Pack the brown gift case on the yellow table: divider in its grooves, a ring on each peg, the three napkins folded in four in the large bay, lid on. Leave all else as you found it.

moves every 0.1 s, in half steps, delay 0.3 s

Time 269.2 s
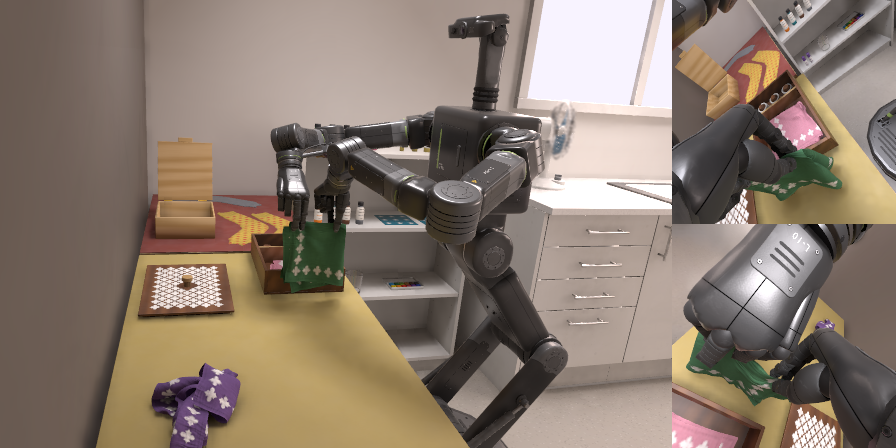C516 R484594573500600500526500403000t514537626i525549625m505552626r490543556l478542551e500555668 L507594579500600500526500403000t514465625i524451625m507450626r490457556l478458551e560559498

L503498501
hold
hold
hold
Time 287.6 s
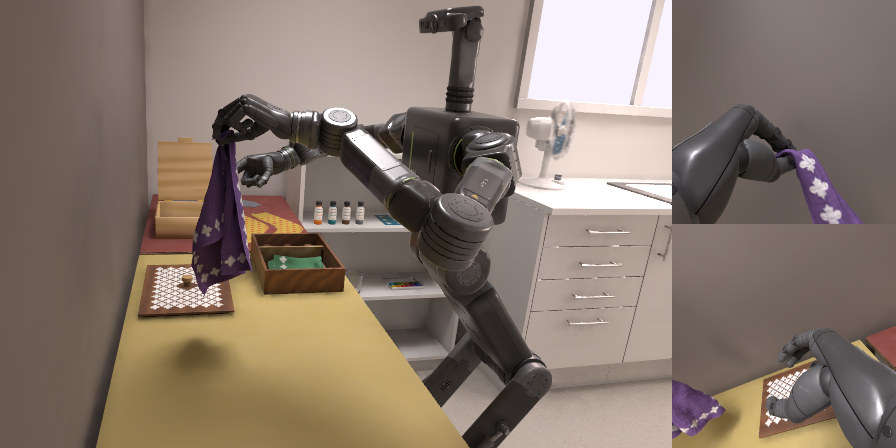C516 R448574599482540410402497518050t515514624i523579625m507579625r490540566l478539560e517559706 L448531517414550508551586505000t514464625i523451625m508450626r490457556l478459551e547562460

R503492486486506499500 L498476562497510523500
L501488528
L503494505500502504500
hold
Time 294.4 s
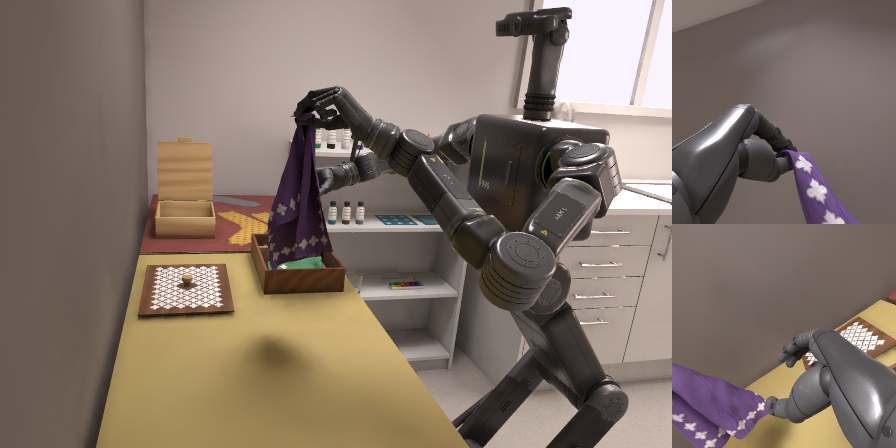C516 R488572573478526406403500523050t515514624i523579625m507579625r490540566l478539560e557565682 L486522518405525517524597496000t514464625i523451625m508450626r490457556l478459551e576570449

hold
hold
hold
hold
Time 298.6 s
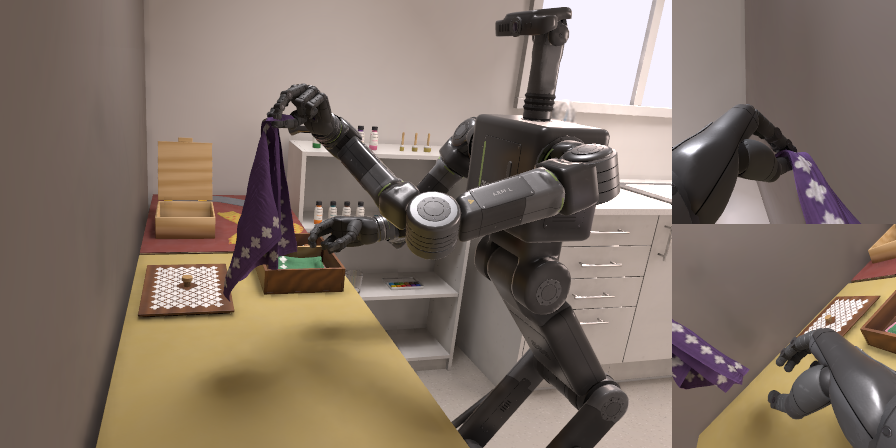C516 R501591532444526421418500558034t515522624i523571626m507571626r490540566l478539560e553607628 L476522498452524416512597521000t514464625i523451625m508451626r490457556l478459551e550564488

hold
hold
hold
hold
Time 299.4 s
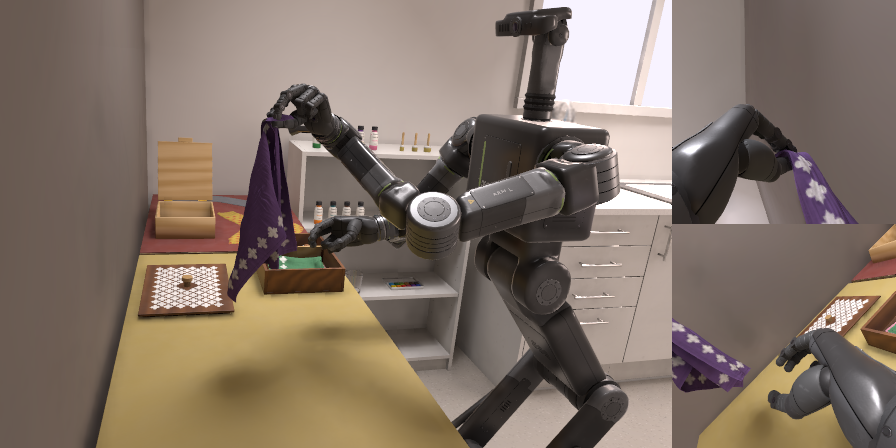C516 R501591532444526421418500558034t515522624i523571626m507571626r490540566l478539560e553607628 L476522498451524416512597521000t514464625i523451625m508451626r490457556l478459551e550564488

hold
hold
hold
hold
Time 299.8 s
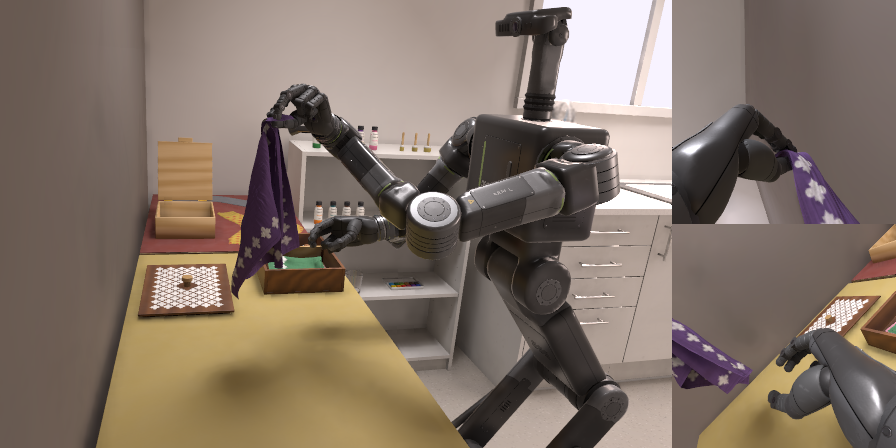C516 R501591532444526421418500558034t515522624i523571626m507571626r490540566l478539560e553607628 L476522498451524416512597521000t514464625i523451625m508451626r490457556l478459551e550564488

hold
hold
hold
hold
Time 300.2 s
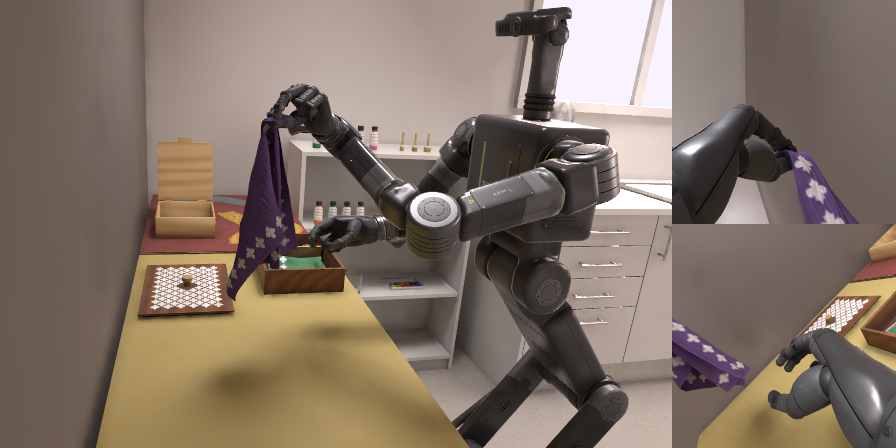C516 R501591532444526421418500558034t515522624i523571626m507571626r490540566l478539560e553607628 L476522498451524416512597521000t514464625i523451625m508451626r490457556l478459551e550564488

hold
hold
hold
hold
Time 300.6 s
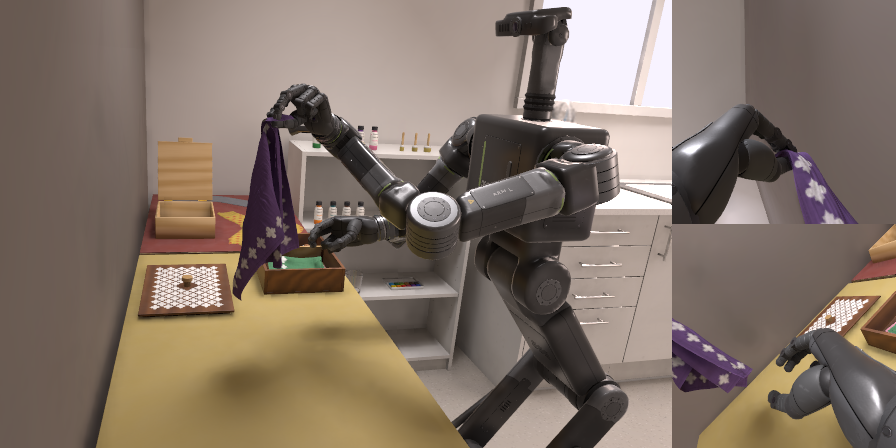C516 R501591532444526421418500558034t515522624i523571626m507571626r490540566l478539560e553607628 L476522498451524416512597521000t514464625i523451625m508451626r490457556l478459551e550564488

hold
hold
R488500465500518500500
R473500430500538500500
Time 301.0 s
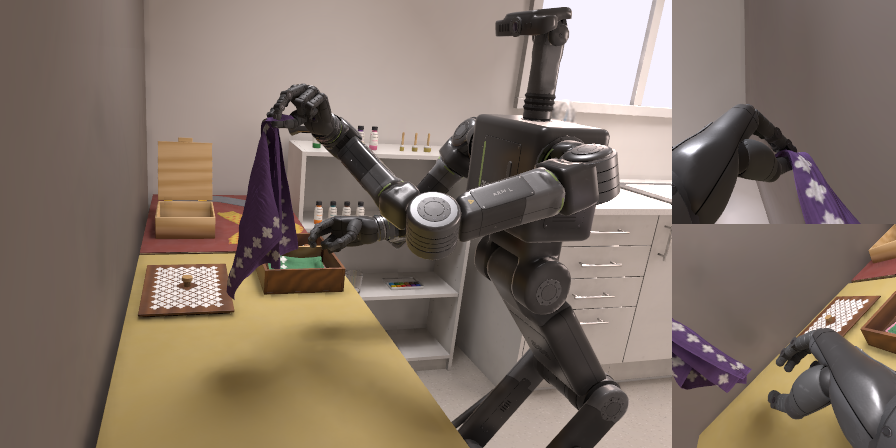C516 R501591532444526421418500558034t515522624i523571626m507571626r490540566l478539560e553607628 L476522498451524416512597521000t514464625i523451625m508451626r490457556l478459551e550564488

R464498407500546500500e501498328
R463492413500540500500e485472352
R461482440500526500500e465456404
R460474466500514500500e454452448 L504496502
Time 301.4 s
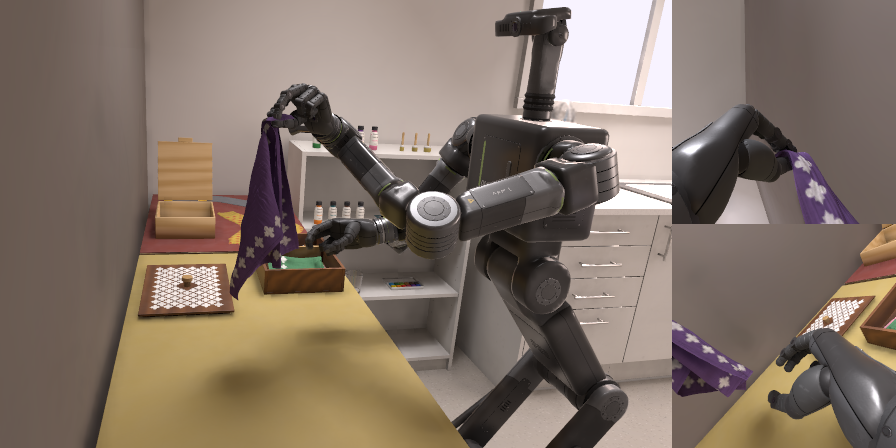C516 R497592525433526430428500569034t515522624i523571626m507571626r490540566l478539560e553609608 L476522499451524416512597521000t514464625i523451625m508451626r490457556l478459551e550564488

R458470486e450454479
R462472491e453458489
R475480494e470472497
hold
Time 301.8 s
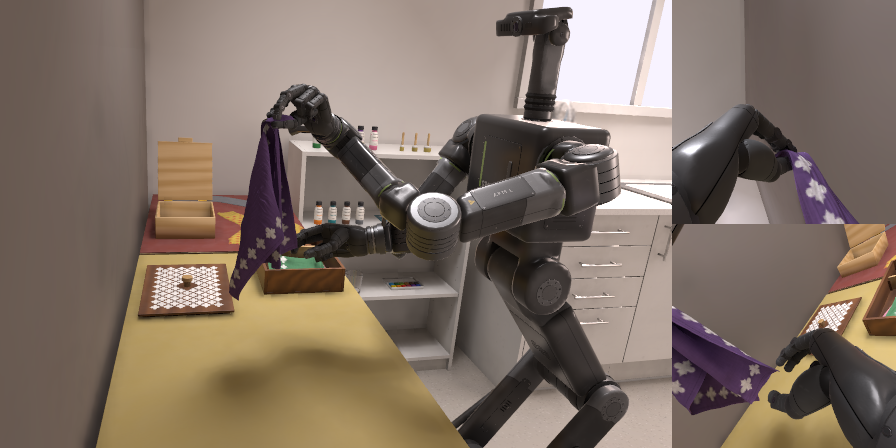C516 R488588514422526442440500580034t515522624i523571626m507571626r490540566l478539560e546600594 L476522497451524416512597521000t514464625i523451625m508451626r490457556l478459551e550564487

hold
hold
R501498502
hold
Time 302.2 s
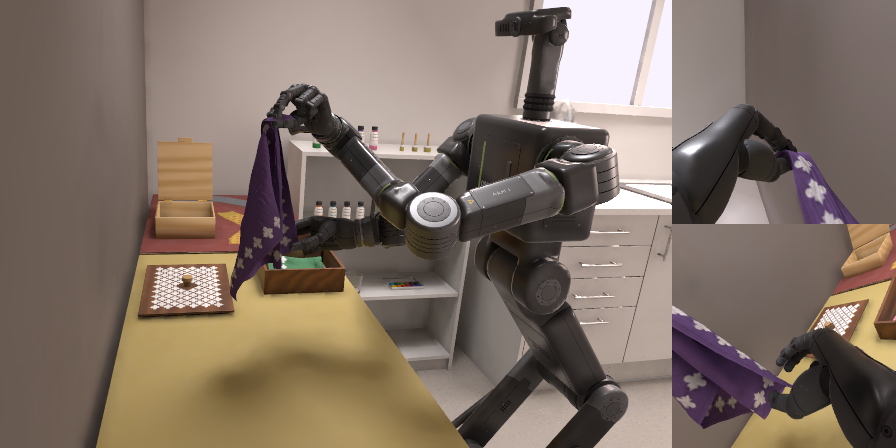C516 R484585512423526442440500580034t515522624i523571626m507571626r490540566l478539560e542596593 L476522498451524416512597521000t514464625i523451625m508451626r490457556l478459551e550564487

hold
hold
hold
Rt500505500i500495500m500495500
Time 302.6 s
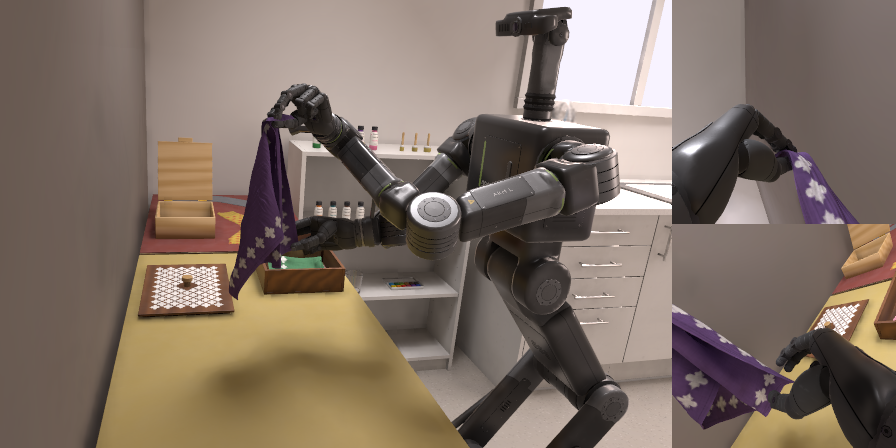C516 R484586512423526442440500580034t515522624i523571626m507571626r490540566l478539560e542596593 L476522498451524416512597521000t514464625i523451625m508451626r490457556l478459551e550564487

Ri500494500m500494500
Rt500505500i500494500m500494500
Rt500504500i500494500m500494500
Rt500504500i500494500m500494500
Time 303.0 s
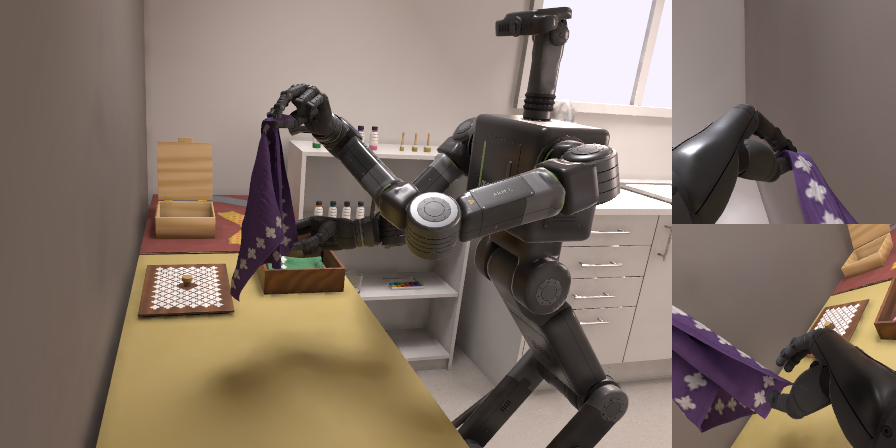C516 R484585512423526442440500580029t515525624i523569626m507568626r490540566l478539560e542596593 L476522498451524416512597521000t514464625i523451625m508451626r490457556l478459551e550564487

Rt500504500i500494500m500494500
Rt500504500i500494500m500494500
Rt500504500i500494500m500494500
Rt500504500i500494499m500494499
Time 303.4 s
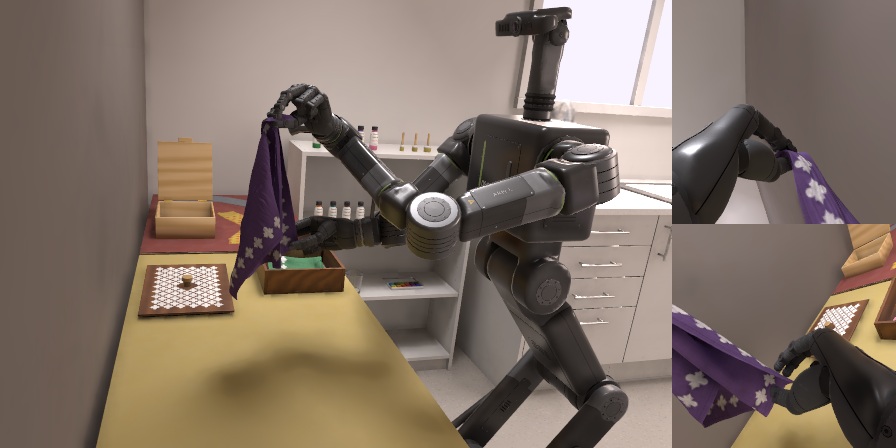C516 R484586512423526442440500580016t515530624i523561626m507560626r490540566l478539560e542596593 L476522498451524416512597521000t514464625i523451625m508451626r490457556l478459551e550564487

Rt500505500i500494499m500495499
Rt500505500i500494500m500494500
Rt500505500m500495500
Rt500505500i500495499m500496500
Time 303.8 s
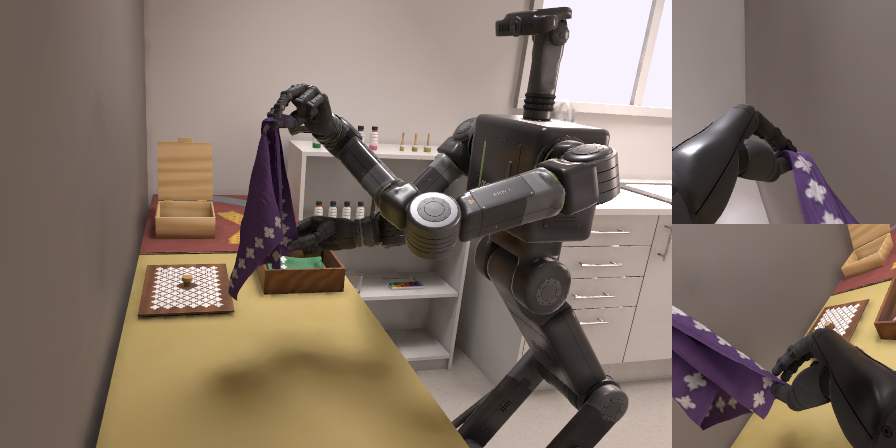C516 R484586512423526442440500580003t515535624i524553625m507553625r490540566l478539560e542596593 L476522498451524416512597521000t514464625i523451625m508451626r490457556l478459551e550564487

Rt500507499
Ri499498499
Rt500511497i498496499m499494497r500500499l500500499
Rt501518494i497493497m498491495r500500497l501500497
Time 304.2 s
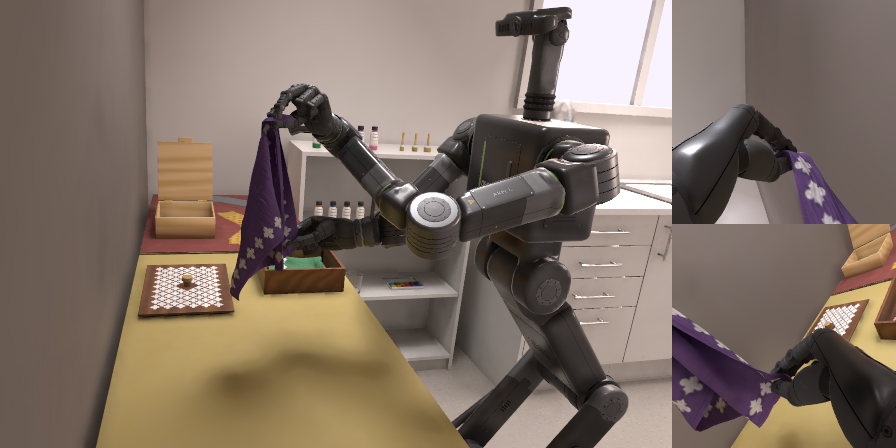C516 R484586512423526442440500580000t515537626i525549625m507550627r490540566l478539560e542596593 L476522498451524416512597521000t514464625i523451625m508451626r490457556l478459551e550564487

Rt502523491i497491496m498489493
Rr500500497l501501497
Rm498489494r500500497l501500497
Rr500500497l501500498
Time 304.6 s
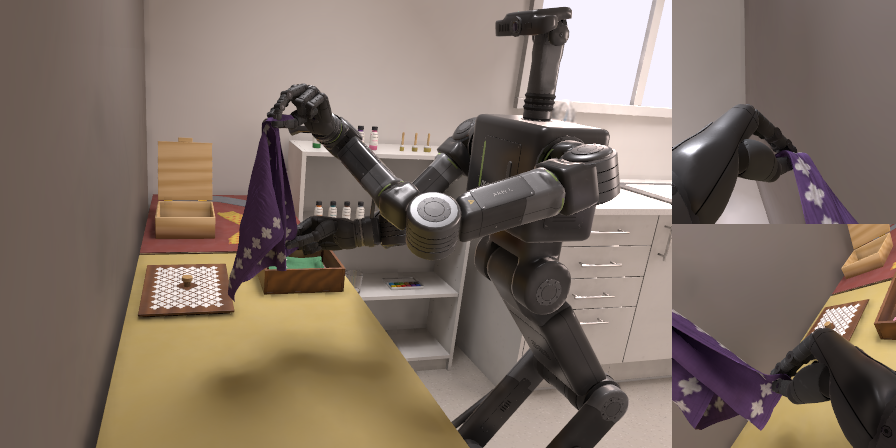C516 R484585512423526442440500580000t514538625i524549625m507550627r490540564l479539558e542596593 L476522498451524416512597521000t514464625i523451625m508451626r490457556l478459551e550564487

Rr500500497l500500498
Rr500500497l500500498
Rl500500498
Rr500501498l500501498
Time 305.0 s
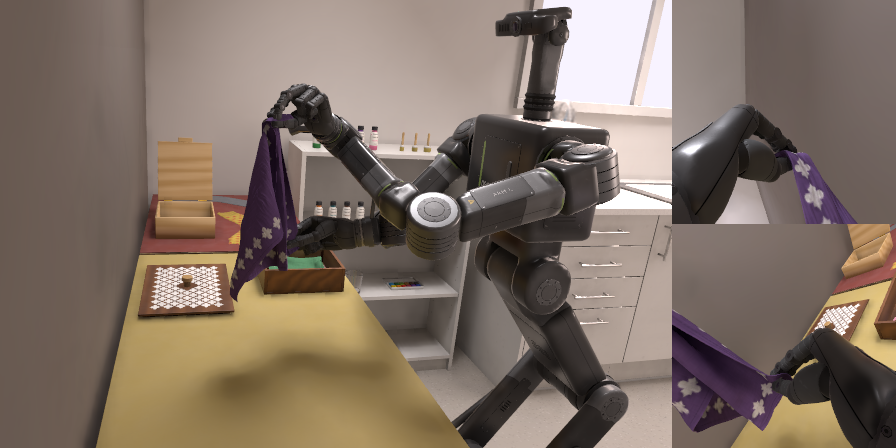C516 R484585512423526442440500580000t515538625i524548625m507550626r490540561l480539555e542596593 L476522498451524416512597521000t514464625i523451625m508451626r490457556l478459551e550564487

hold
R502498503r499501499
Rr499501499l500501499
hold
Rr500501499l500501499
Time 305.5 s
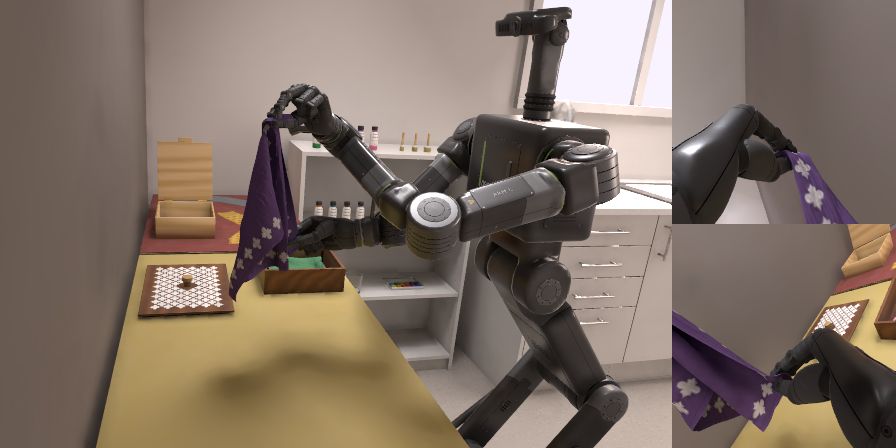C516 R484585512423526442440500580000t515538625i524548625m507550626r490541558l479540552e542596593 L476522498451524416512597521000t514464625i523451625m508451626r490457556l478459551e550564487

Rr500501499
R501498502r500502499 L503498501
R499494517506498506500 L507504489501508497500
R495490538515494512500 L516510472503518493500
R489478566527490521500e468492583 L525526449504530488500
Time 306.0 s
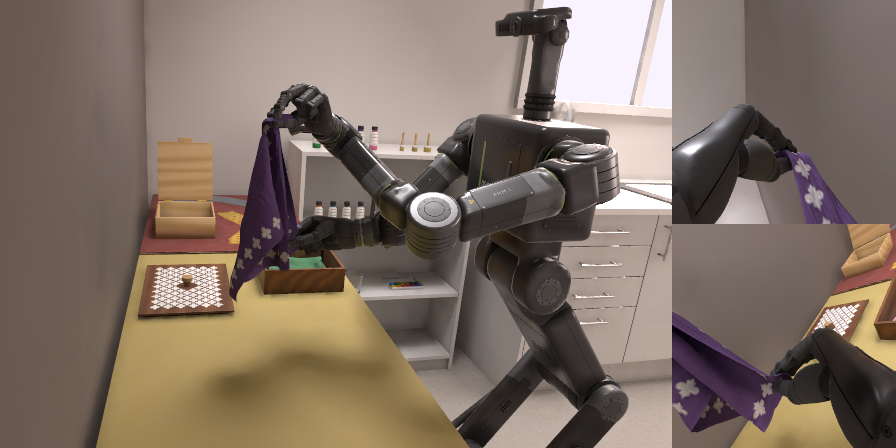C516 R484586513423526442440500580000t515538625i524548625m507550626r490542556l478542551e542596594 L476522498451524416512597521000t514464625i523451625m508451626r490457556l478459551e550564487

R486466584537486529500e460480611 L534540437507540484500
R482448593542484535500e457466625 L535558431507548481500
R485436587544484537500e463454623 L535568439506552480500
R488424576545484538500e466442612 L531582451506552480500
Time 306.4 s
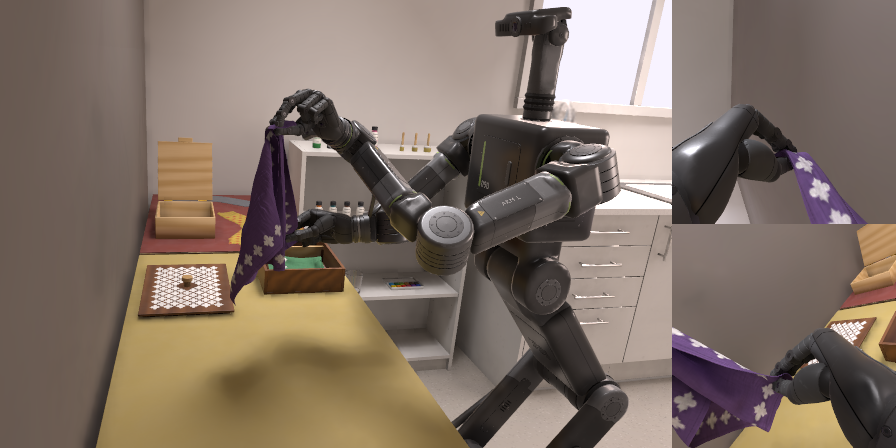C516 R481582524423526442437480575000t515539625i524548625m507550626r490543556l478542551e537595608 L479527490439530427523595520000t514464625i523451625m508451626r490457556l478459551e557571474

R490414565546484537500e470432605 L528590462508552479500
R495410550545484536500e474428591 L523600476508552479500
R498406534545484536500e477424577 L517600490508552479500
R503408517544484537500e481426561 L511602507508550479500
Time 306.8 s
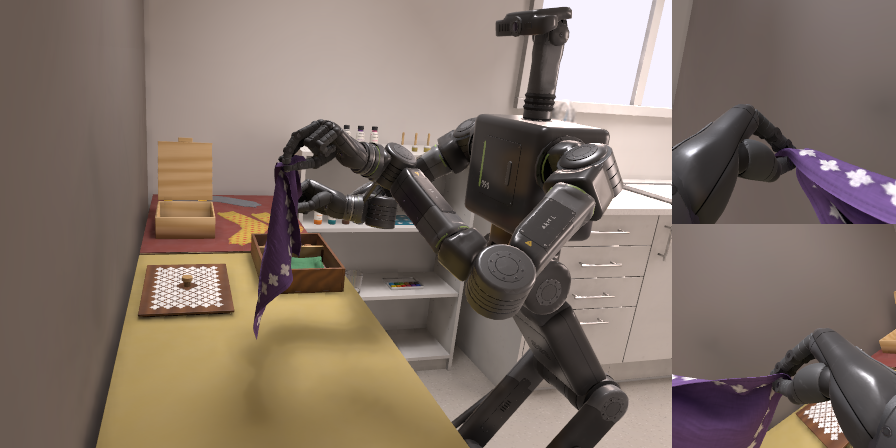C516 R478568539423524441439444556000t515539625i524548625m507550626r490543556l478542551e530585630 L484543480423543453542590513000t514464625i523451625m508451626r490457556l478459551e579578452

R505408504544484537500e483424548 L507598519508550479500
R510414489542484535500e483428534 L503594536509550480500
R513418478541484533500e483430522 L499588548507550481500
R518426463541484533500e482434509 L495580561507550481500
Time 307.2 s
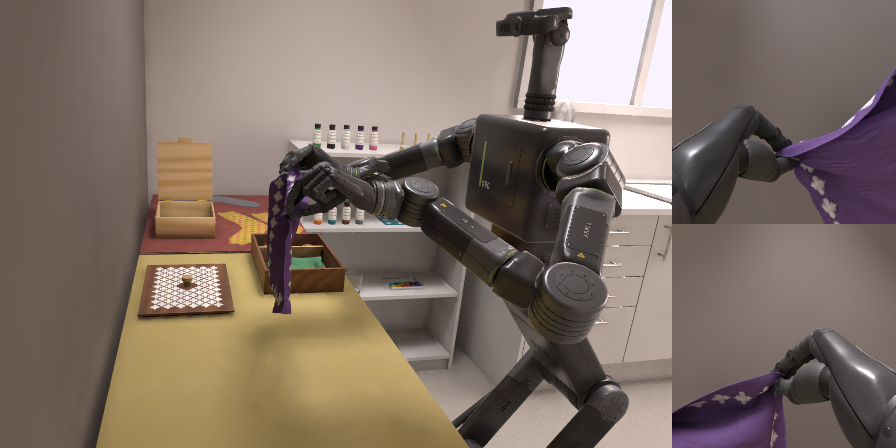C516 R478551543424524440452417528000t515539625i524548625m507550626r490543556l478542551e526570643 L487564482419556483557582501000t514464625i523451625m508451626r490457556l478459551e598577440

R520434455541484533500e482436497 L491570569506550480500
R520450455537486529500e484448493 L490552565506542482500
R516464465528488523500e489458493 L491536555504532488500
R511482479515492512500 L496518535503520493500
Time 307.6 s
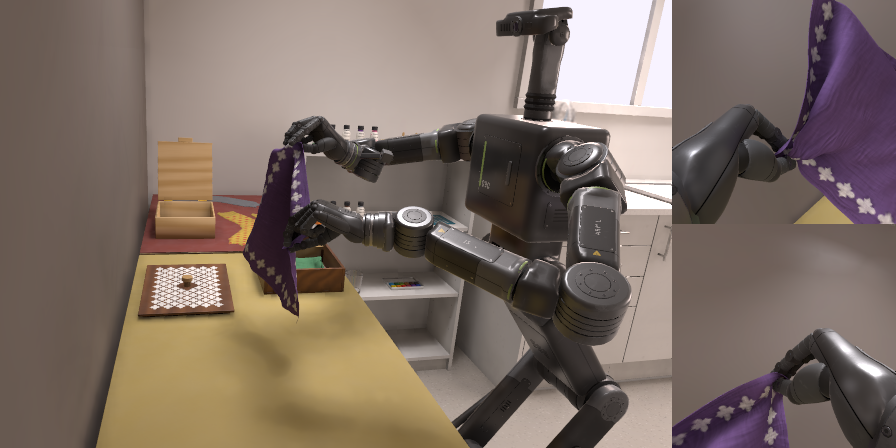C516 R481536536425524439471404498000t515539625i524548625m507550626r490543556l478542551e522557645 L486581493426567512565575485000t514464625i523451625m508451626r490457556l478459551e601575438

R505490492506496506500
R504496500
hold
hold
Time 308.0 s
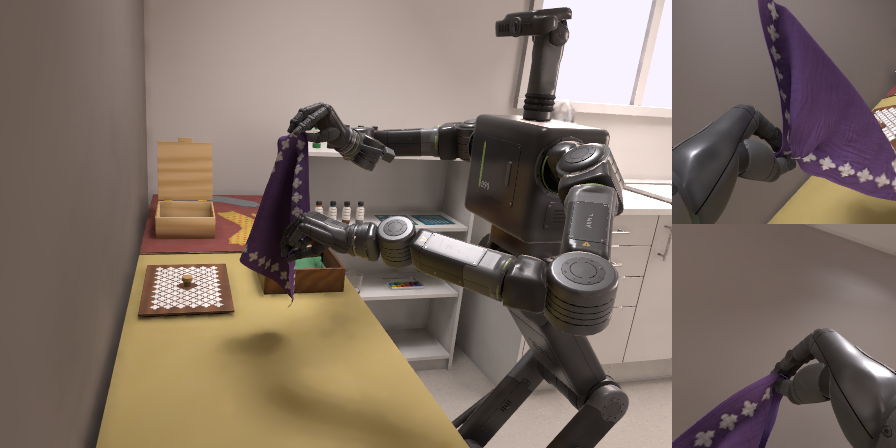C516 R483532531426524438482403484000t514539625i524548625m507550626r490543556l478542551e521551644 L485586501433570525566571476000t514464625i523451625m508451626r490457556l478459551e596571437

L501498502
hold
L500498504
L501498506
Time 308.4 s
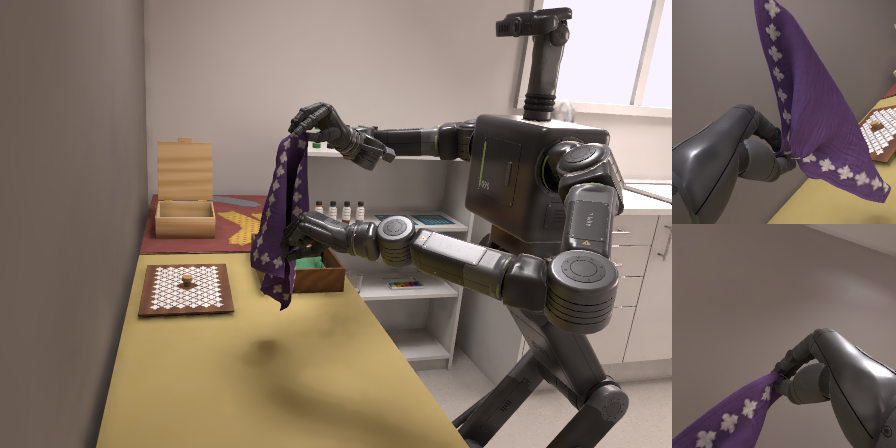C516 R483532531426524438482403484000t514539625i524548625m507550626r490543556l478542551e521551644 L485586501433570525566571476000t514464625i523451625m508451626r490457556l478459551e596571437

hold
hold
hold
hold
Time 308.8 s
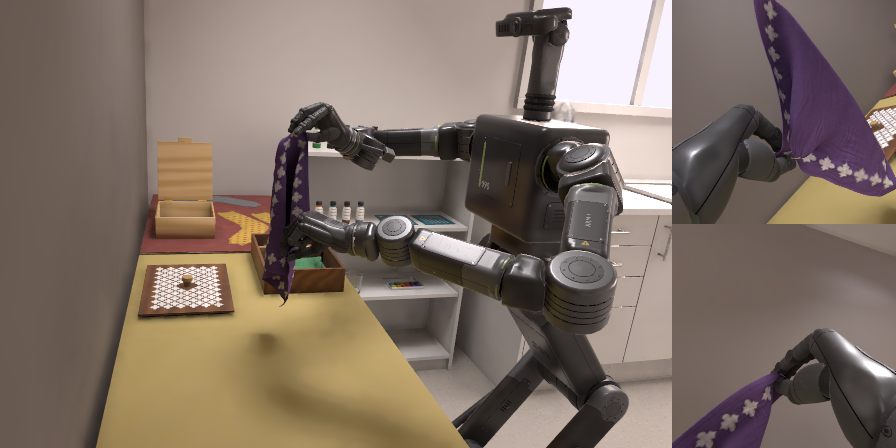C516 R483532531426524438482403484000t514539625i524548625m507550626r490543556l478542551e521551644 L485586502433570525566571476000t514464625i523451625m508451626r490457556l478459551e596572438

hold
hold
hold
Lt503478492
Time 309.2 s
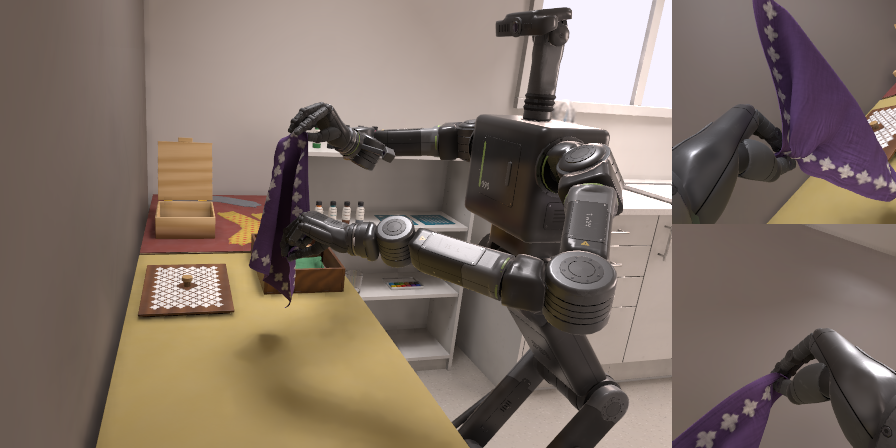C516 R483532531426524438482403484000t514539625i524548625m507550626r490543556l478542551e521551644 L485586502433570525566571476000t514464625i523451625m508451626r490457556l478459551e596572438

Lt502484494i499505498m498504496r500500501l500500501
Lt502498498i501492501m499492499r500501502l501502503
Lt501510499i501482501m500484500r500504506l501502505
Lt501513499i501480500m500483500r500502508l501502507
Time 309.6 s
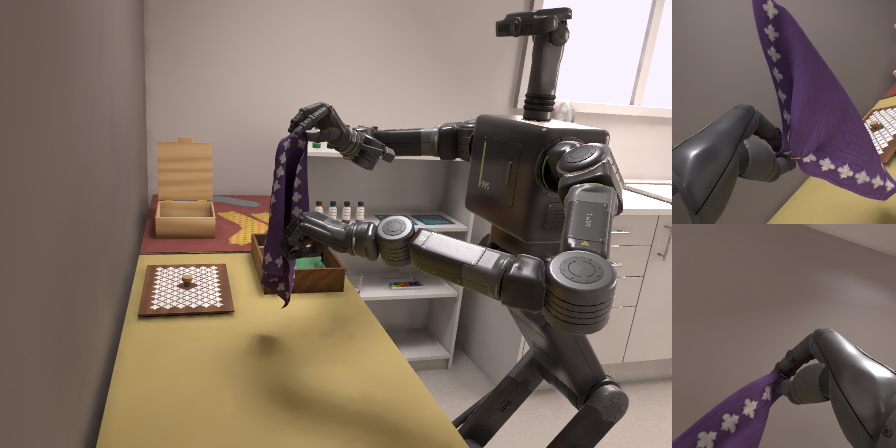C516 R483532531426524438482403484000t514539625i524548625m507550626r490543556l478542551e521551644 L485586502433570525566571476000t514464625i523451625m507451626r490457556l478459551e596572438

Lt500512500i500485498m500487500
Li500493499l500500503
Lr500500502
L503496501
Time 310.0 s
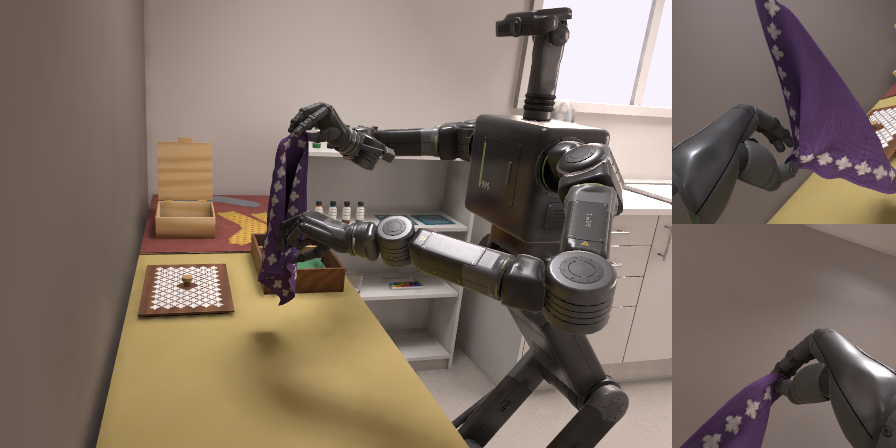C516 R483532531426524438482403484000t514539625i524548625m507550626r490543556l478542551e521551644 L485586502433570525566571476027t515474624i524433625m507433625r490460564l479461558e596572438

L518480496
L537460487502500499500
L550452479511496495500t500499500
L553460475527492491500
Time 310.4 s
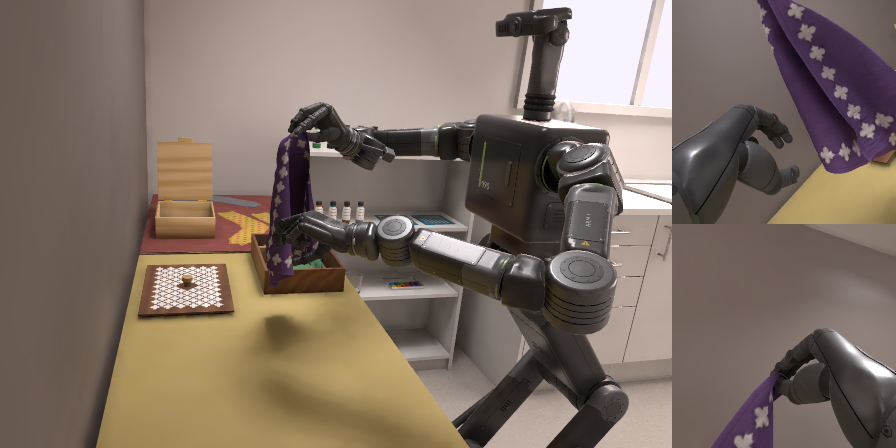C516 R483532531426524438482403484000t514539625i524548625m507550626r490543556l478542551e521551644 L485586501433570525566571476031t515476624i524431625m507430625r490460566l479461559e597571437

L547480474544486485500
L537496473555482483500
L531506474561482481500
L531508474563482480500
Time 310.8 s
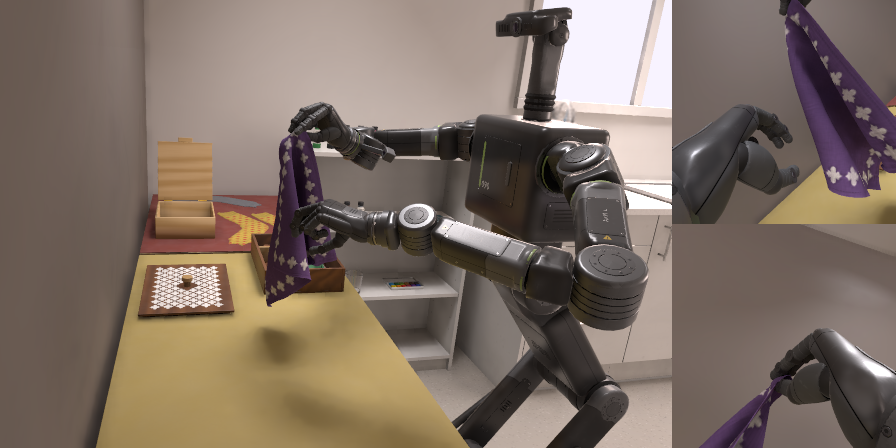C516 R483532531426524438482403484000t514539625i524548625m507550626r490543556l478542551e521551644 L495578497436569533571570491031t515476624i524431625m507430625r490460566l479461559e606568433

L534506475563482480500e550524505
L535508476563480480500e551524506
L534508475563480480500
L533510477563480480500
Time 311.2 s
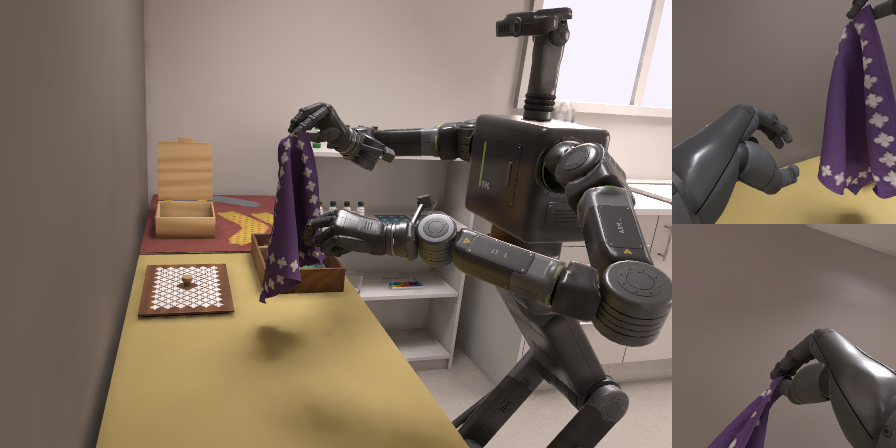C516 R483532531426524438482403484000t514539625i524548625m507550626r490543556l478542551e521551644 L501579492439559553578556527031t515476624i524431625m507430625r490460566l479461559e616574433

L532510476563480480500
L531510478561482481500
L528508481555484483500
L524506485544488487500
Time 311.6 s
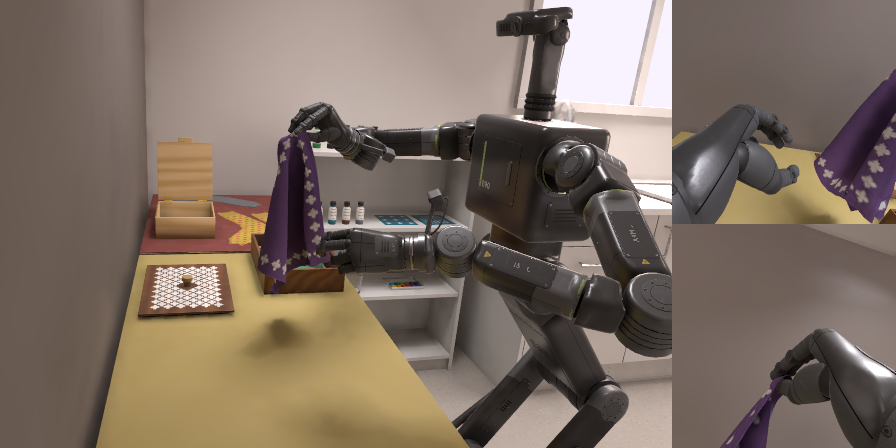C516 R483532531426524438482403484000t514539625i524548625m507550626r490543556l478542551e521551644 L508581488438542566578527556031t515476624i524431625m507430625r490460566l479461559e626579435

L515502493525492492500
L506500499511496495500
hold
hold
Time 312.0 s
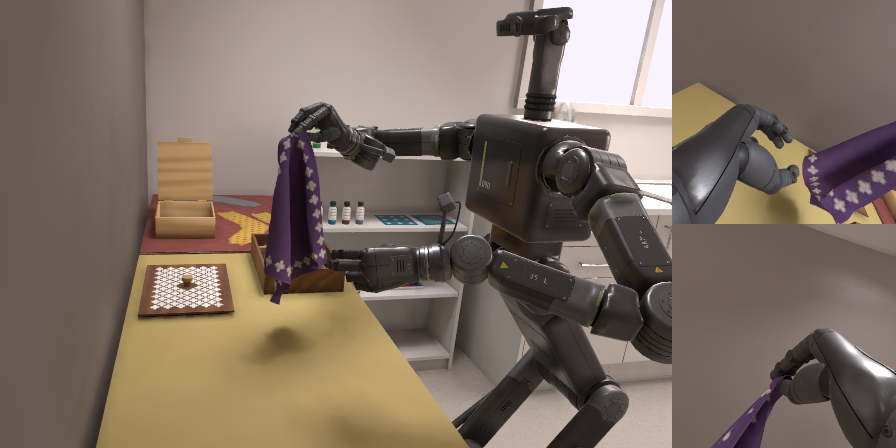C516 R483532531426524438482403484000t514539625i524548625m507550626r490543556l478542551e521551644 L512582484435526571574501568031t515476624i524431625m507430625r490460566l479461559e633581437

hold
hold
hold
hold
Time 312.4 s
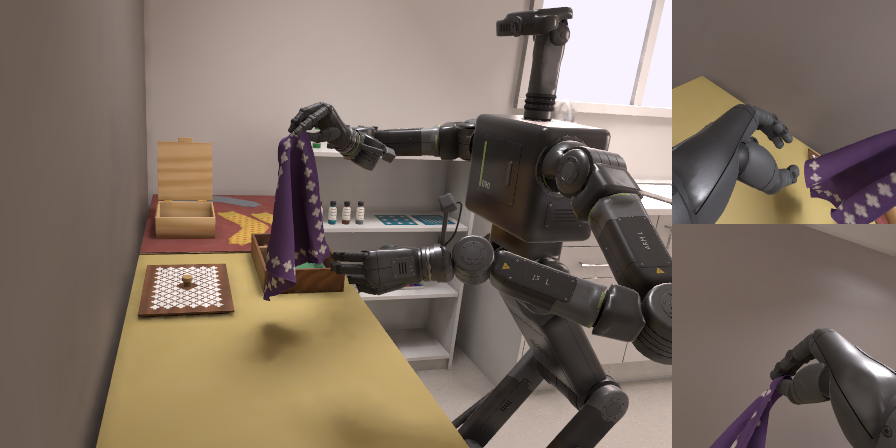C516 R483532531426524438482403484000t514539625i524548625m507550626r490543556l478542551e521551644 L512582484434526571573499568031t515476624i524431625m507430625r490460566l479461559e633582438

hold
hold
hold
hold
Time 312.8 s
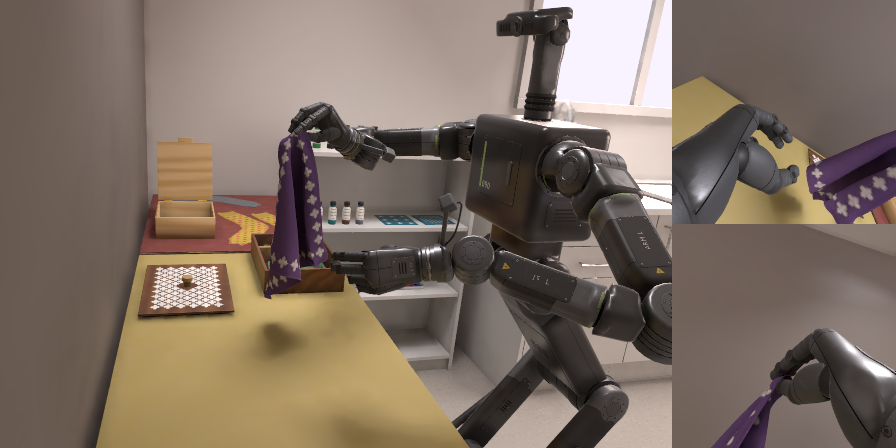C516 R483532531426524438482403484000t514539625i524548625m507550626r490543556l478542551e521551644 L512582484434526571573499568031t515476624i524431625m507430625r490460566l479461559e633582438

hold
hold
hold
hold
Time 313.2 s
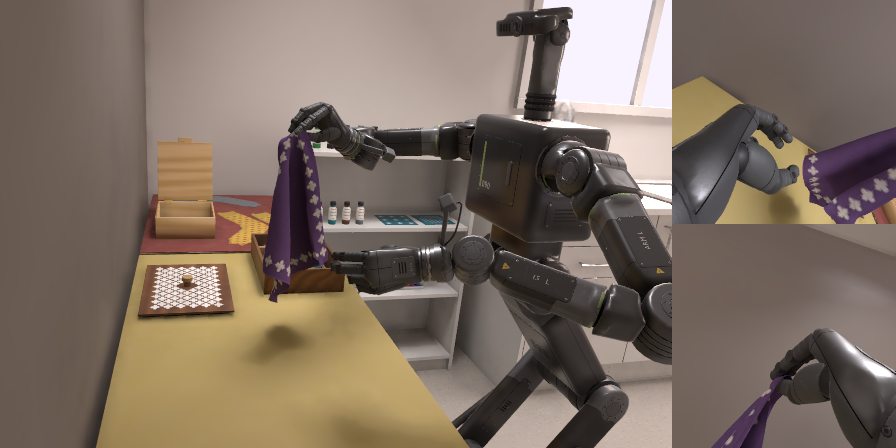C516 R483532531426524438482403484000t514539625i524548625m507550626r490543556l478542551e521551644 L512582484434526571573499568031t515476624i524431625m507430625r490460566l479461559e633582438

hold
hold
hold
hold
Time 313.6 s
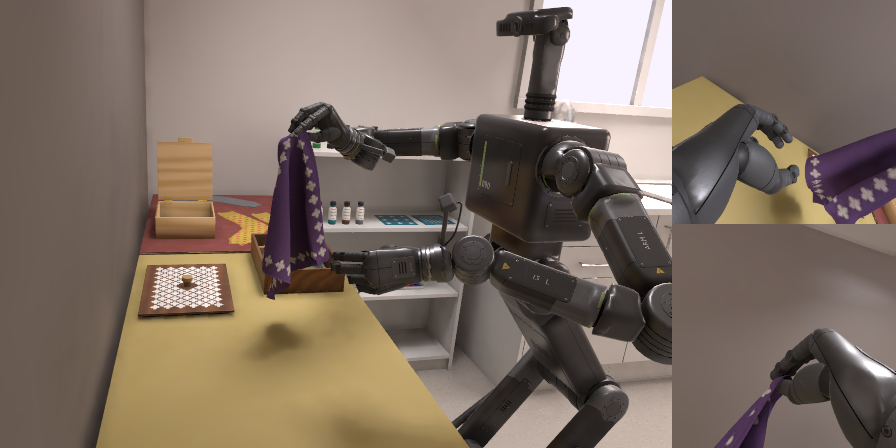C516 R483532531426524438482403484000t514539625i524548625m507550626r490543556l478542551e521551644 L512582484434526571573499568031t515476624i524431625m507430625r490460566l479461559e633582438

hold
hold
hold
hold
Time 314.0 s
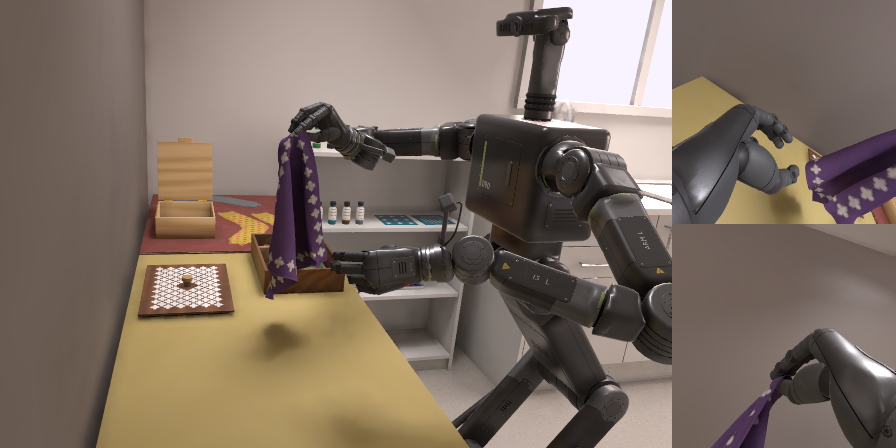C516 R483532531426524438482403484000t514539625i524548625m507550626r490543556l478542551e521551644 L512582484434526571573499568031t515476624i524431625m507430625r490460566l479461559e633582438

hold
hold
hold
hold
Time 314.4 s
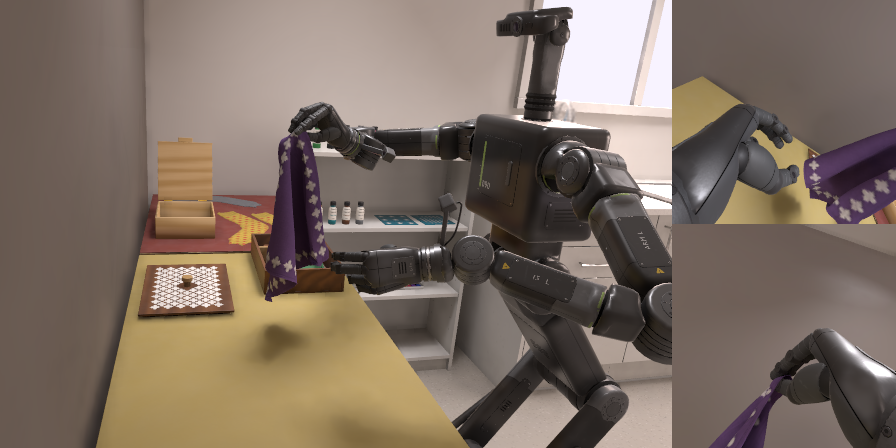C516 R483532531426524438482403484000t514539625i524548625m507550626r490543556l478542551e521551644 L512582484434526571573499568031t515476624i524431625m507430625r490460566l479461559e633582438

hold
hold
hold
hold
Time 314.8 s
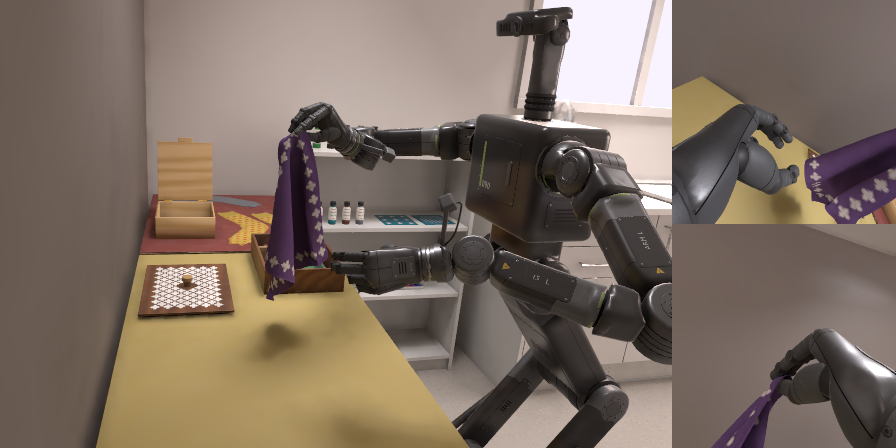C516 R483532531426524438482403484000t514539625i524548625m507550626r490543556l478542551e521551644 L512582484434526571573499568031t515476624i524431625m507430625r490460566l479461559e633582438

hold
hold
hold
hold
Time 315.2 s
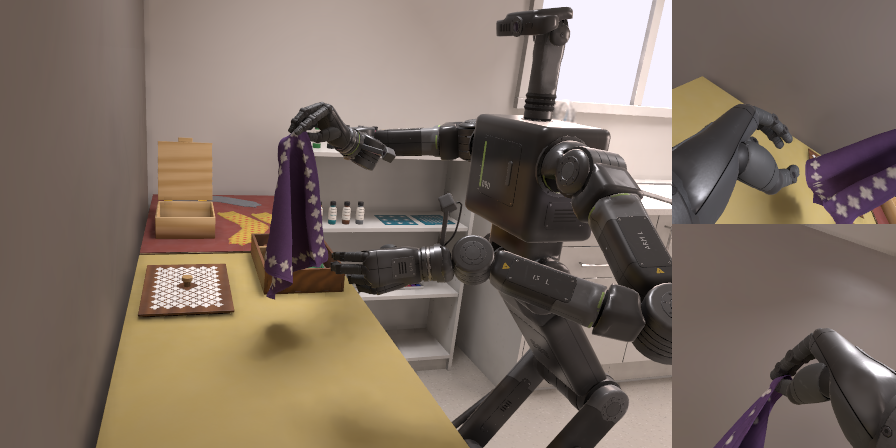C516 R483532531426524438482403484000t514539625i524548625m507550626r490543556l478542551e521551644 L512582484434526571573499568031t515476624i524431625m507430625r490460566l479461559e633582438

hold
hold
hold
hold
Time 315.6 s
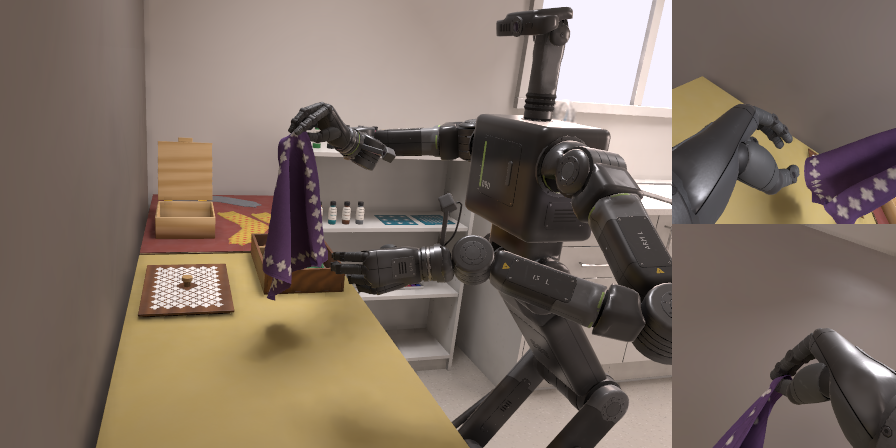C516 R483532531426524438482403484000t514539625i524548625m507550626r490543556l478542551e521551644 L512582484434526571573499568031t515476624i524431625m507430625r490460566l479461559e633582438

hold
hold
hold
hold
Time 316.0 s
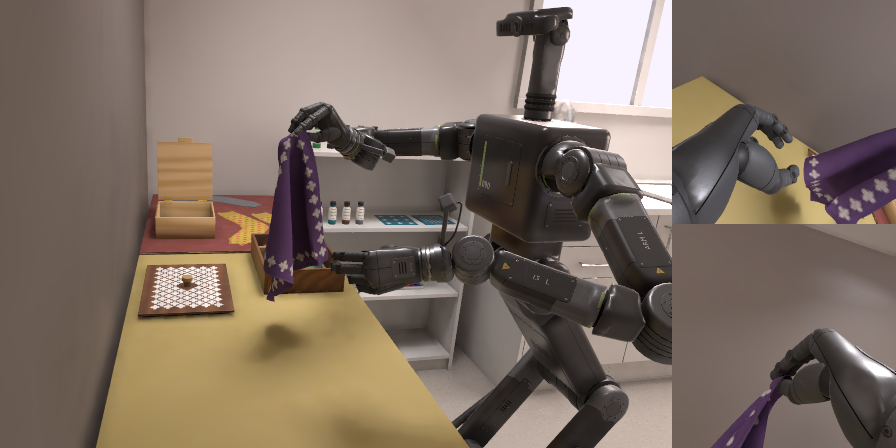C516 R483532531426524438482403484000t514539625i524548625m507550626r490543556l478542551e521551644 L512582484434526571573499568031t515476624i524431625m507430625r490460566l479461559e633582438

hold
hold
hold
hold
